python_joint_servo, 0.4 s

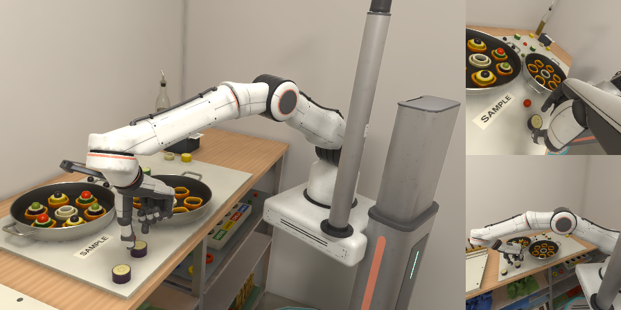R joints -84 55 51 -70 133 97, 214 611 69, 0 0 -100, 48 -88 0, 28, tips 21 32 177, 22 101 178, 9 62 106, -14 57 93, -30 56 85. Torso joints 530. Base. Camera -501 1053 599, 65 -68 -35, -70 -71 8
arm.servo_j([-1.473, 0.952, 0.889, -1.217, 2.319, 1.691])
arm.gripper.move(0.028)
arm.move_thumb(0.021, 0.032, 0.177)
arm.move_index(0.022, 0.101, 0.178)
arm.move_middle(0.009, 0.062, 0.106)
arm.move_ring(-0.014, 0.057, 0.093)
arm.move_little(-0.030, 0.056, 0.085)
torso.move(0.530)
base.move(0.000, 0.000, 0.000)

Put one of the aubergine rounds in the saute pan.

arm.servo_j([-1.472, 0.958, 0.898, -1.201, 2.295, 1.711])
arm.move_thumb(0.022, 0.032, 0.177)
arm.move_index(0.021, 0.101, 0.177)
arm.move_ring(-0.014, 0.056, 0.094)
